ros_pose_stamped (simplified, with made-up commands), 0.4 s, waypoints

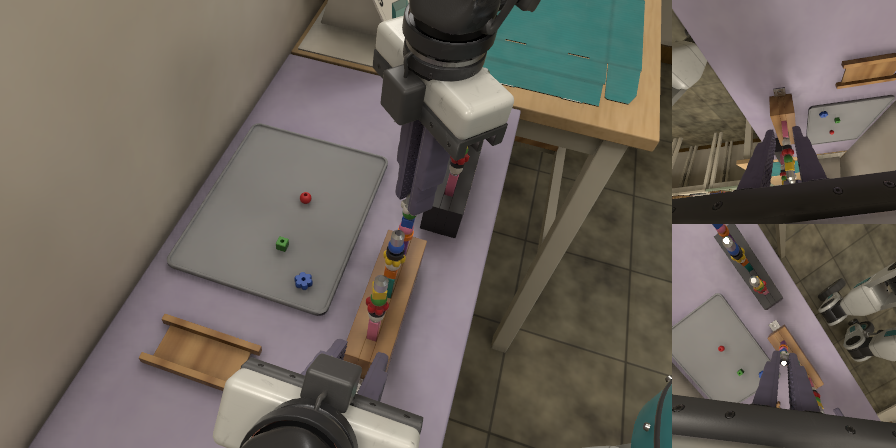R 371 -243 160, 0 -1 -100, -69 72 0, 13. L 384 -72 111, -5 -70 -71, 100 -7 -1, 28. Base. Camera 355 151 605, 14 -59 -79, -96 -27 3
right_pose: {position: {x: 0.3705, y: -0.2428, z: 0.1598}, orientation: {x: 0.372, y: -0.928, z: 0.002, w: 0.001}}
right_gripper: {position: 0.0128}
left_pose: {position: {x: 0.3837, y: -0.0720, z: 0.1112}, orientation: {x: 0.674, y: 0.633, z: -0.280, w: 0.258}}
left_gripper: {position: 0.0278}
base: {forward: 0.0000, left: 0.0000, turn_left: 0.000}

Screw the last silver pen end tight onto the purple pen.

right_pose: {position: {x: 0.3706, y: -0.2426, z: 0.1599}, orientation: {x: 0.277, y: -0.961, z: 0.002, w: 0.001}}
right_gripper: {position: 0.0071}
left_pose: {position: {x: 0.3837, y: -0.0719, z: 0.1119}, orientation: {x: 0.679, y: 0.627, z: -0.278, w: 0.262}}
base: {forward: -0.0005, left: 0.0000, turn_left: 0.000}
